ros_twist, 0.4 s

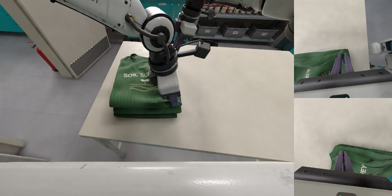R 622 -127 901, 0 18 -98, -100 0 0, 4. L 362 -104 891, 0 -35 -94, -100 0 0, 11. Base. Head 0 55. Camera 142 0 1224, 58 0 -82, 0 -100 0

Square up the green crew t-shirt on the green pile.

right_twist: {linear: {x: 0.000, y: 0.000, z: 0.000}, angular: {x: 0.00, y: 0.00, z: 0.00}}
right_gripper: {position: 0.005}
left_twist: {linear: {x: -0.009, y: 0.000, z: 0.000}, angular: {x: 0.00, y: 0.00, z: 0.00}}
left_gripper: {position: 0.006}
cmd_vel: {linear: {x: 0.000, y: 0.000}, angular: {z: 0.000}}
head: {pan: 0.00, tilt: 0.00}
